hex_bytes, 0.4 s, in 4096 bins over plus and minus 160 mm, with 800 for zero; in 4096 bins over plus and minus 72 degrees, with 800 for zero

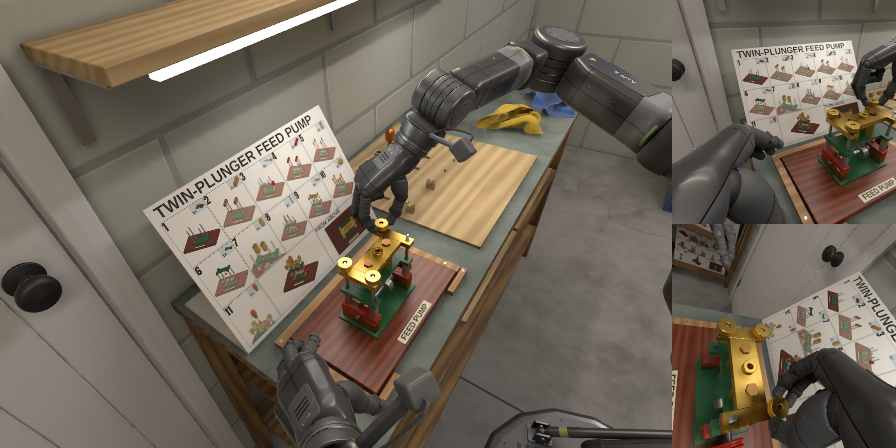R 44 446 512, 1 100 0, -96 0 -27, 16, tips 14 31 124, 24 63 125, 5 61 125, -10 40 60, -21 40 54. L -27 457 242, 29 79 54, 73 18 -66, 96, tips 15 12 123, 21 -106 124, 4 -106 125, -13 -107 122, -28 -104 102. Base. Camera 610, -5 65 75, 100 8 0

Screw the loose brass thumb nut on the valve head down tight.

7FC7FE802804801CE5FCE7FD7EB80480281A80B8038137FE80180B7F27F880C7E2800800800800800800000800800800800800800800800800800800800800800800800800800
